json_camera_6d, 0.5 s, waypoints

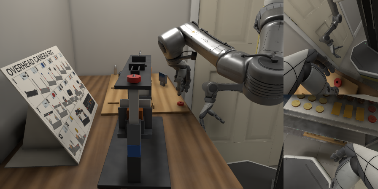R 426 191 1339, 52 85 -7, -81 51 28, 104, tips 9 -10 133, 25 112 135, 7 113 135, -11 113 131. L 167 -17 931, 0 95 31, -48 27 -83, 36, tips 14 -25 134, 26 -77 135, 7 -77 135, -11 -43 71. Base. Camera 1177, 0 -94 -33
{"right": {"position": [0.426, 0.191, 1.339], "rotation": [-0.272, 0.088, -0.958, -0.811, 0.515, 0.278], "gripper": 0.104, "thumb": [0.009, -0.010, 0.133], "index": [0.025, 0.112, 0.135], "middle": [0.007, 0.113, 0.135], "ring": [-0.011, 0.113, 0.131]}, "left": {"position": [0.167, -0.017, 0.931], "rotation": [0.875, 0.153, -0.460, -0.485, 0.274, -0.831], "gripper": 0.036, "thumb": [0.014, -0.025, 0.134], "index": [0.026, -0.077, 0.135], "middle": [0.007, -0.077, 0.135], "ring": [-0.011, -0.043, 0.071]}, "base": [0.000, 0.000, 0.000]}

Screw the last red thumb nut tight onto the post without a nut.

{"right": {"position": [0.425, 0.190, 1.339], "rotation": [-0.273, 0.087, -0.958, -0.811, 0.515, 0.277], "gripper": 0.104, "thumb": [0.009, -0.010, 0.133], "index": [0.025, 0.112, 0.135], "middle": [0.007, 0.113, 0.135], "ring": [-0.011, 0.113, 0.131]}, "left": {"position": [0.175, -0.009, 0.951], "rotation": [0.846, 0.171, -0.505, -0.533, 0.275, -0.800], "gripper": 0.037, "thumb": [0.015, -0.025, 0.134], "index": [0.026, -0.078, 0.135], "middle": [0.007, -0.077, 0.136], "ring": [-0.011, -0.043, 0.071]}, "base": [0.000, 0.000, 0.000]}
